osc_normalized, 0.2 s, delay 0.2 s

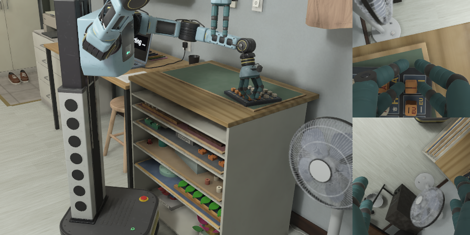R 493 -241 397, 0 0 -100, 0 100 0, 112, tips 19 -66 131, 19 66 131, -19 66 131, -19 -66 131. L 641 93 53, 18 -30 -94, -85 -52 0, 6, tips 19 12 130, 19 -11 131, -19 -17 131, -19 16 131. Base. Camera 524 -1575 636, -12 91 -39, 99 13 1

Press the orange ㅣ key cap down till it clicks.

[0.000, 0.000, 0.000, 0.000, 0.000, 0.000, -1.00, 0.000, 0.000, 0.000, 0.000, 0.000, 0.000, 0.000, 0.000, 0.000, 0.000, 0.000, 0.000, -0.007, -0.003, 0.040, 0.000, 0.000, 0.000, 0.51, 0.000, 0.000, 0.000, 0.000, 0.000, 0.000, 0.000, 0.000, 0.000, 0.000, 0.000, 0.000, 0.000, 0.000, 0.000]
